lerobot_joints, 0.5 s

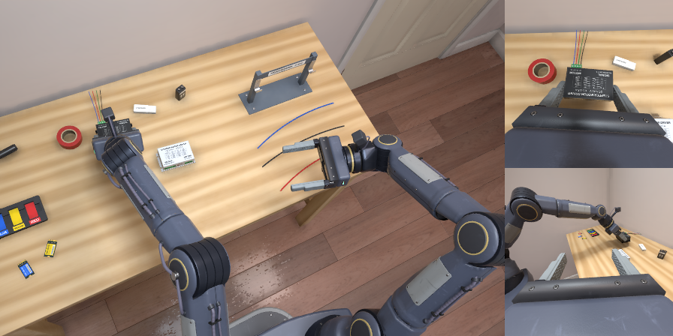R joints 23 17 2 103 63 77 61, 473 -177 1016, 30 94 -17, 95 -31 -7, 87. L joints -25 68 -50 52 45 35 152, 783 138 843, 64 -10 -77, -16 -99 0, 86. Torso joints 391. Camera 227 237 1956, 27 -32 -91, -45 -88 17
{"right_j1.pos": 23.2, "right_j2.pos": 16.9, "right_j3.pos": 2.5, "right_j4.pos": 102.6, "right_j5.pos": 63.3, "right_j6.pos": 76.7, "right_j7.pos": 60.5, "right_grip.pos": 79, "left_j1.pos": -25.0, "left_j2.pos": 67.8, "left_j3.pos": -49.8, "left_j4.pos": 51.7, "left_j5.pos": 44.8, "left_j6.pos": 35.2, "left_j7.pos": 151.7, "left_grip.pos": 78, "t1.pos": 391.2}

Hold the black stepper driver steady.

{"right_j1.pos": 9.7, "right_j2.pos": 26.0, "right_j3.pos": 5.9, "right_j4.pos": 94.1, "right_j5.pos": 52.7, "right_j6.pos": 65.9, "right_j7.pos": 66.7, "right_grip.pos": 60, "left_j1.pos": -21.0, "left_j2.pos": 49.4, "left_j3.pos": -36.6, "left_j4.pos": 72.8, "left_j5.pos": 47.7, "left_j6.pos": 34.4, "left_j7.pos": 117.4, "left_grip.pos": 69, "t1.pos": 391.1}
